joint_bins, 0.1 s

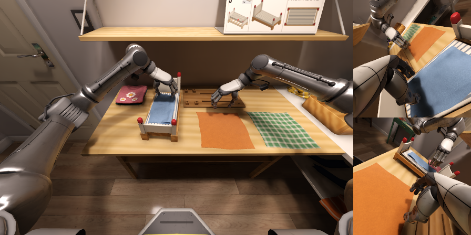R joints 66 68 -55 99 116 -68 -48, 630 -248 868, 1 1 -100, 3 100 1, 62, tips 12 12 134, 25 90 135, 6 90 135, -12 91 131. L joints 65 39 -38 97 86 -80 -35, 683 62 908, 21 1 -98, 6 100 2, 55, tips 13 -15 134, 25 -86 135, 6 -87 135, -11 -87 132. Torso joints 576. Base. Head 0 45. Camera 137 -1 1277, 70 0 -71, 0 -100 0

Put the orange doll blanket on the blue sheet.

128 128 128 128 128 128 128 154 128 128 128 128 128 128 128 128 128 128 128 128 128 128 129 136 129 127 137 147 128 129 128 128 127 128 128 128 128 128 128 128 128 128 128 128 128 128
